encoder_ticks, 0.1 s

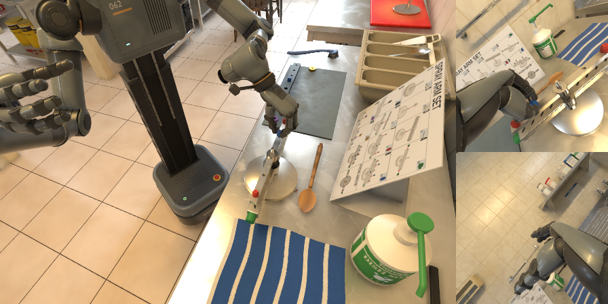R joints 15 23 32 107 -88 58 -143, 547 -280 1349, 30 95 11, 93 -32 18, 96, tips 17 -13 122, 29 106 123, 6 107 125, -18 107 121. L joints 34 38 -44 109 14 -89 76, 608 139 1008, 6 -5 -100, -93 -36 -4, 8, tips 17 -34 123, 25 -60 124, 6 -57 124, -14 -43 57. Torso joints 747. Base. Camera 955 -247 1529, -56 33 -76, 59 80 -9
2218,2306,2407,3268,1049,2710,418,96,17,-13,122,29,106,123,6,107,125,-18,107,121,2433,2475,1551,3284,2209,1032,2912,8,17,-34,123,25,-60,124,6,-57,124,-14,-43,57,747,0,0,2048

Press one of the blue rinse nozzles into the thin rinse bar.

2218,2306,2407,3269,1048,2710,419,96,17,-13,122,29,106,124,6,107,125,-18,107,121,2417,2479,1551,3288,2196,1052,2920,0,18,-47,120,24,-53,122,6,-51,122,-13,-43,57,747,0,0,2048
